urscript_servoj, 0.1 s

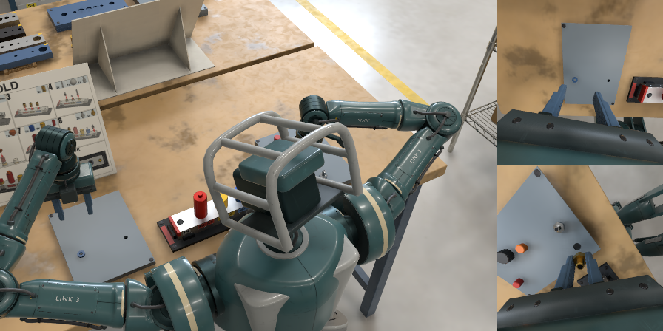R joints 130 69 -109 135 -67 94 0, 301 -250 67, 0 0 -100, -90 43 0, 21. L joints 122 66 -93 110 111 -109 35, 378 314 145, 1 0 -100, -19 -98 0, 50. Torso joints 255. Base. Camera -505 400 1138, 60 -36 -72, -48 -87 3
servoj([2.2683, 1.1962, -1.9036, 2.3485, -1.1734, 1.6327, -0.0019]) # right
rq_move(206) # right
servoj([2.1320, 1.1595, -1.6317, 1.9147, 1.9454, -1.9105, 0.6179]) # left
rq_move(138) # left
set_torso([0.255])
set_base([0.000, 0.000, 0.0000])

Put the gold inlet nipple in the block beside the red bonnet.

servoj([2.2895, 1.0576, -1.8082, 2.2841, -1.0519, 1.6466, -0.1268]) # right
rq_move(255) # right
set_base([0.000, 0.000, 0.0001])
